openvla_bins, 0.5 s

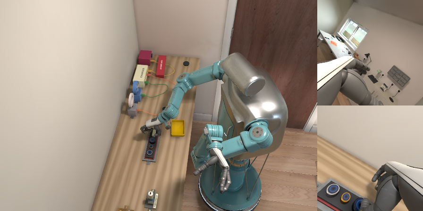R -50 181 1934, -9 81 59, -98 -19 10, 31, tips 16 15 107, 16 79 108, 6 44 74. L 193 289 1222, -60 71 -36, -78 -43 45, 96, tips 15 12 123, 21 -106 124, 4 -106 125. Base. Camera 1691, -4 -64 -77

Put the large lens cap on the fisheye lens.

128 44 175 148 122 150 81 128 128 128 128 128 128 128 128 128 128 128 128 128 128 128 255 128 128 128 128 128 128 128 128 128 128 128 128
